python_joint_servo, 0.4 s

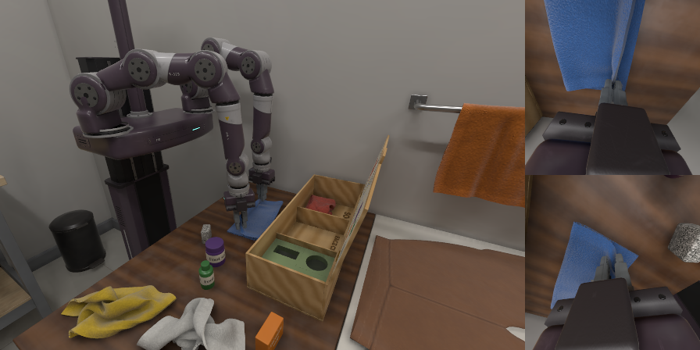R joints -29 68 10 96 3 5 70, 390 -8 29, 0 1 -100, -70 -71 -1, 14. L joints 0 47 45 91 0 -4 -90, 360 190 31, 1 0 -100, -100 1 -1, 5. Torso joints 837. Base. Camera 813 -585 532, -46 79 -41, 87 50 -1
right.servo_j([-0.500, 1.184, 0.182, 1.671, 0.052, 0.095, 1.226])
right.gripper.move(0.014)
left.servo_j([0.003, 0.827, 0.780, 1.585, -0.003, -0.064, -1.578])
left.gripper.move(0.005)
torso.move(0.837)
base.move(0.000, 0.000, 0.000)

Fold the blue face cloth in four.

right.servo_j([-0.491, 1.167, 0.205, 1.702, 0.079, 0.060, 1.189])
right.gripper.move(0.034)
left.servo_j([0.005, 0.816, 0.796, 1.606, -0.016, -0.088, -1.567])
left.gripper.move(0.027)
